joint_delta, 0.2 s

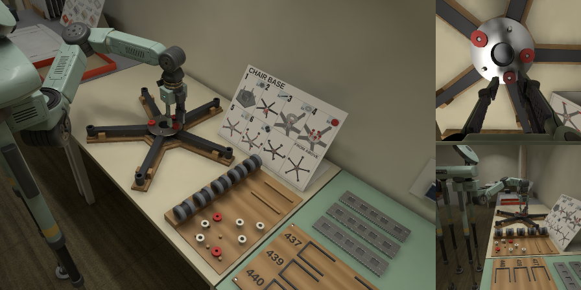R joints -47 111 80 116 67 89 -161, 629 -107 102, 0 0 -100, 100 1 0, 36. Torso joints 531. Base. Camera 40 -884 828, 55 51 -66, 71 -70 6

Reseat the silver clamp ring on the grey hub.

R501476483508513521656500 B500500500
